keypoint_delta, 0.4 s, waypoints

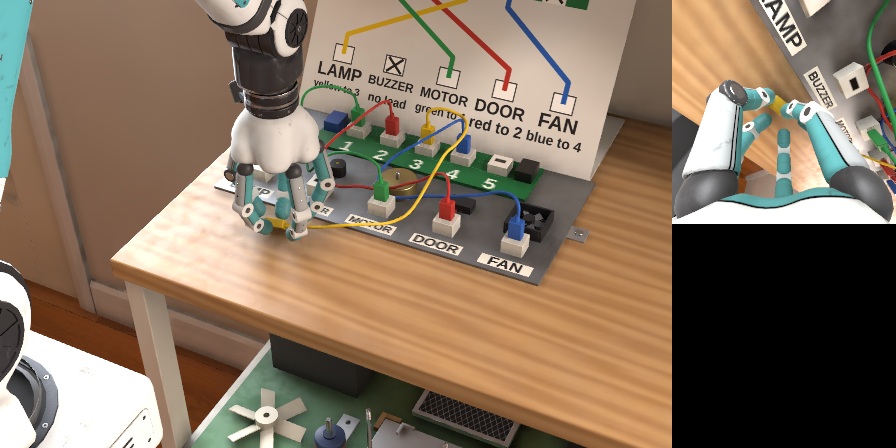R -96 736 952, -1 100 0, 89 1 -46, 44, tips 0 -30 147, 6 -2 146, 15 21 147, -20 27 147, -23 -7 147. Base. Camera 1583, -3 62 78, 100 4 0

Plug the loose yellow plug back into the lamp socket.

R497501489504501497496501501t500500500i500500500m500500500r500500500l500500500 B500500500
